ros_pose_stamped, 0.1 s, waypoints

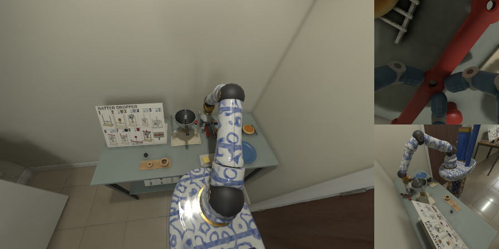R 577 -128 36, 1 1 -100, 10 100 1, 22, tips 0 -24 133, 13 11 130, -13 11 130. Base. Camera 15 135 805, 61 -13 -78, -21 -98 0
pose: {position: {x: 0.5770, y: -0.1279, z: 0.0358}, orientation: {x: 0.048, y: 0.999, z: 0.005, w: 0.003}}
gripper: {position: 0.0221}
thumb: {thumb_x: 0.0000, thumb_y: -0.0237, thumb_z: 0.1328}
index: {index_x: 0.0128, index_y: 0.0111, index_z: 0.1305}
middle: {middle_x: -0.0127, middle_y: 0.0106, middle_z: 0.1299}
base: {forward: 0.0000, left: 0.0000, turn_left: 0.000}

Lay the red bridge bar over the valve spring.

pose: {position: {x: 0.5718, y: -0.1325, z: 0.1291}, orientation: {x: 0.094, y: 0.996, z: 0.004, w: 0.002}}
gripper: {position: 0.0079}
thumb: {thumb_x: 0.0000, thumb_y: -0.0137, thumb_z: 0.1268}
index: {index_x: 0.0102, index_y: 0.0041, index_z: 0.1273}
middle: {middle_x: -0.0107, middle_y: 0.0036, middle_z: 0.1269}
base: {forward: -0.0002, left: 0.0004, turn_left: 0.000}
